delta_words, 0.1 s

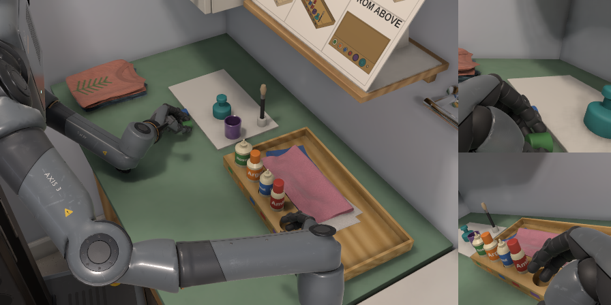R 93 849 653, -58 61 53, 68 0 74, 53, tips 17 12 124, 27 81 125, 6 81 125, -13 40 67. L -133 971 1140, 66 66 37, 33 18 -92, 16, tips 17 -29 123, 25 -60 125, 6 -62 125, -13 -40 63. Camera 991, -1 69 72, 100 1 0

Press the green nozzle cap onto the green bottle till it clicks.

R right 0 close 1t500500500i500500500m500500500r500500499 L down 1 tipaway 0 close 15t503474491i499515494m500514494r500500497
